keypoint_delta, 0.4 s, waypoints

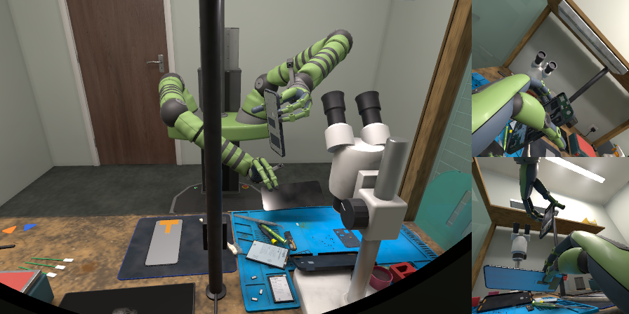R 108 365 638, 25 13 -96, -40 -89 -22, 0, tips 14 33 146, 23 44 143, 5 48 144. L 81 150 628, -79 23 -57, -57 7 82, 79, tips 14 4 146, 23 -89 144, 6 -89 145. Camera 440, 1 39 92, 100 -1 0

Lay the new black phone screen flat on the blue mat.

R584515496501501501501501501t509526496i496485492m500491495 L500500500509499488492501512t501484503i499517498m500508499
